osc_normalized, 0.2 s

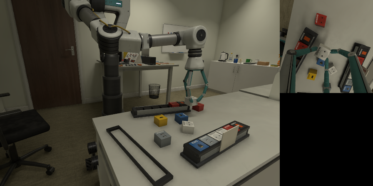R 480 272 103, 7 7 -100, 99 -15 6, 43, tips 0 -42 200, 17 11 200, -18 11 199. Camera 965 -264 337, -85 43 -29, 44 90 2

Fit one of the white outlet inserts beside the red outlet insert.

[-0.188, -0.159, 0.015, 0.145, -0.129, -0.023, 0.68, 0.000, 0.000, 0.000, 0.000, 0.000, 0.000, 0.000, 0.000, 0.000]
